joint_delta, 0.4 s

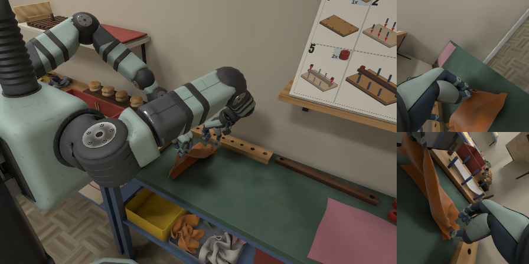R joints 105 19 19 66 -19 -45 -89, 567 -148 65, 1 1 -100, 0 100 1, 30, tips 13 18 104, 17 61 105, 3 61 105, -11 61 103. L joints 114 -1 51 99 11 -9 -72, 394 -133 111, -1 0 -100, 0 100 0, 0, tips 13 -33 105, 19 -41 105, 4 -40 106, -11 -39 102. Torso joints 723. Base. Camera -155 -554 694, 68 44 -58, 55 -83 2

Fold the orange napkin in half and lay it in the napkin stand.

R500500500500500500500499t500500499i500500500m500501500r500500500 L569537519499510421520500t503473486i497514494m500509495r500500500 B500500500
